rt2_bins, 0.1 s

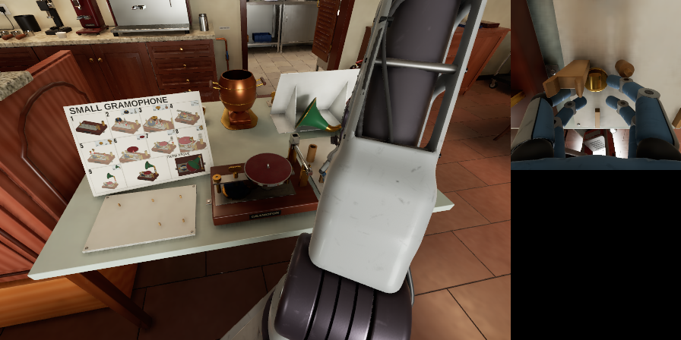R 518 -415 33, 0 1 -100, -49 -87 -1, 31, tips 19 -24 146, 18 23 147, -18 24 147, -18 -23 147. Base. Head -41 42. Camera 298 136 569, 56 -48 -67, -65 -76 0

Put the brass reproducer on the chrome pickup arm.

0 128 128 128 128 128 128 192 128 128 128 128 128 128 128 128 128 128 128 128 128 128 128 128 128
